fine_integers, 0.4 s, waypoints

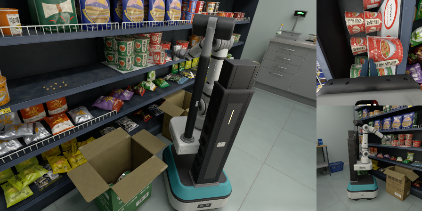R 574 194 954, 78 61 -11, -9 -6 -99, 3. Base. Camera -870 520 1330, 84 -17 -52, -16 -98 8
57364,19409,95397,-15488,7591,-6724,346,0,0,0

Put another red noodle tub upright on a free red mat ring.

60382,20915,94616,-15087,6733,-6443,0,11,5,-4
